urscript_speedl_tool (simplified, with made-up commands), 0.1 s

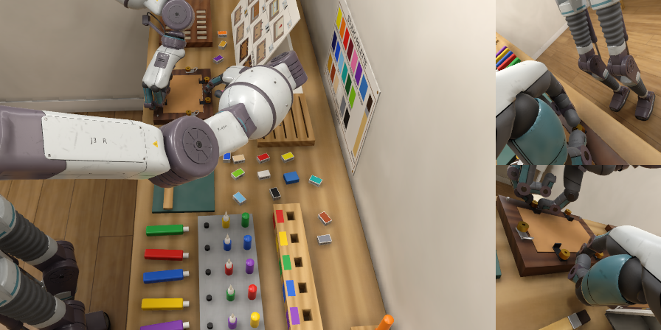R -11 975 1052, -17 98 13, -75 -22 62, 0, tips 44 96 117, 40 137 149, 7 50 80. L -212 964 1032, 0 100 -1, 31 1 95, 0, tips 26 -44 133, 27 -73 135, 9 -56 78. Base. Camera 988, 3 76 64, 100 -4 0

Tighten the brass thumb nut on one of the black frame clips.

right: speedl(in_tool([0.000, 0.000, 0.000, 0.00, 0.00, 0.00]), a=5)
right: rq_move(255)
right: set_thumb([0.000, 0.000, 0.000])
right: set_index([0.000, 0.000, 0.000])
right: set_middle([0.000, 0.000, 0.000])
left: speedl(in_tool([0.000, 0.000, 0.000, 0.00, 0.00, 0.00]), a=5)
left: rq_move(254)
left: set_thumb([-0.001, 0.015, 0.005])
left: set_index([-0.005, -0.020, 0.005])
left: set_middle([0.000, 0.000, 0.000])
set_base([0.000, 0.000, 0.00])
